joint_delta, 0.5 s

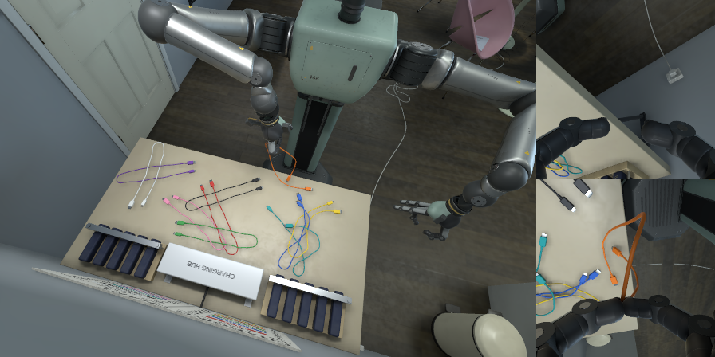R joints 120 47 -110 142 -60 16 10, 335 -116 224, -7 25 -97, -100 3 8, 0, tips 0 -10 129, 23 88 140, 0 5 131, -23 88 140. L joints 107 84 -113 109 -69 3 -14, 469 442 138, 20 -16 -97, 64 77 0, 25, tips 0 22 129, 23 -103 129, 0 -21 131, -23 -103 129. Torso joints 770. Base. Camera 858 -48 966, -46 -8 -89, -26 96 5

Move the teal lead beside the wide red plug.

R441615399491490399344500t500502498i500500500m500496497r500500500 L500500500500499500500499t500500501i500499500m500500500r500500500 B500500500
